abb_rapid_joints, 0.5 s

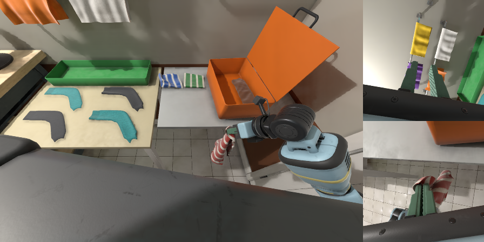R joints 52 36 -31 129 52 -94 29, 441 -151 868, 29 38 -88, 47 -86 -22, 2. L joints 119 120 -34 133 98 -50 -60, 323 450 1357, 100 -2 -6, -6 -1 -100, 23. Torso joints 409. Base. Head 9 57. Camera 181 11 1301, 53 9 -84, 16 -99 0
T_ROB_R: MoveAbsJ [51.7,36.2,-30.5,129.0,52.2,-93.6,28.7], vmax, fine, tool0;
T_ROB_R: g_MoveTo 2.0;
T_ROB_L: MoveAbsJ [118.6,120.0,-34.3,133.1,98.2,-50.1,-60.4], vmax, fine, tool0;
T_ROB_L: g_MoveTo 23.1;
Set_torso [409.0];
Set_base [0.0,0.0,0.0];
Set_head [9.2,57.2];

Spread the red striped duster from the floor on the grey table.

T_ROB_R: MoveAbsJ [66.2,31.9,-35.0,131.2,57.0,-104.1,60.4], vmax, fine, tool0;
T_ROB_R: g_MoveTo 0.0;
T_ROB_L: MoveAbsJ [118.6,119.9,-33.9,132.9,98.4,-50.4,-60.5], vmax, fine, tool0;
Set_torso [407.7];
Set_base [0.1,0.0,0.0];
Set_head [9.1,57.2];
